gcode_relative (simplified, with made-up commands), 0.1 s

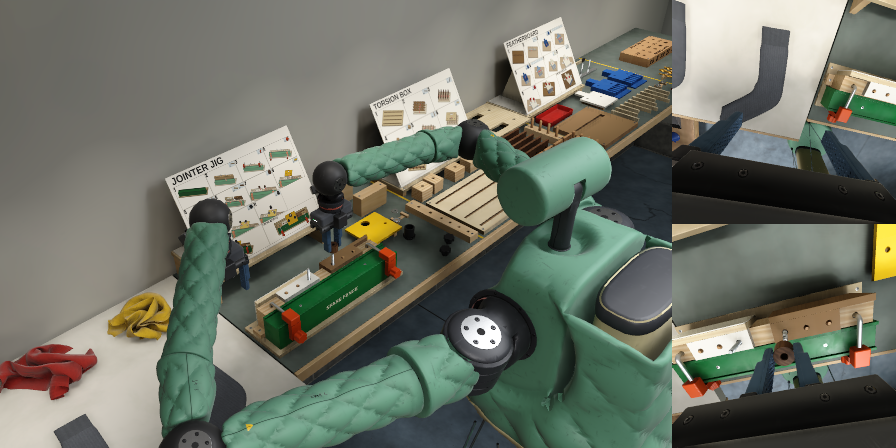R 665 54 168, 0 0 -100, -1 -100 0, 26. L 599 451 272, 0 0 -100, 0 -100 0, 110. Base. Camera -410 1044 1264, 60 -56 -58, -70 -72 -3

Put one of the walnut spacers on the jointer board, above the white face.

T1 G91 G1 X1.7 Y20.7 Z-0.2 A0.0 B0.0 C0.0 S13.0
